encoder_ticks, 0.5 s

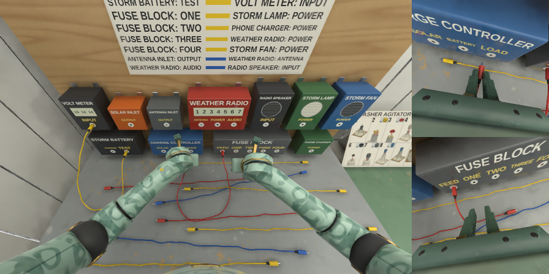R joints 23 25 -46 106 32 -92 78, 482 -147 919, 60 -1 -80, -1 -100 0, 19. L joints 27 9 -45 85 22 -84 70, 528 85 881, 58 1 -81, 1 -100 -1, 11. Torso joints 441. Base. Head 0 47. Camera 115 0 1477, 68 0 -74, 0 -100 0
2313,2333,1521,3257,2407,998,2940,19,2359,2152,1541,3011,2299,1094,2847,11,441,0,0,2048,2048,2587

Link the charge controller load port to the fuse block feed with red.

2313,2333,1521,3257,2407,999,2939,19,2410,2111,1531,2917,2292,1132,2837,0,441,0,0,2048,2048,2586
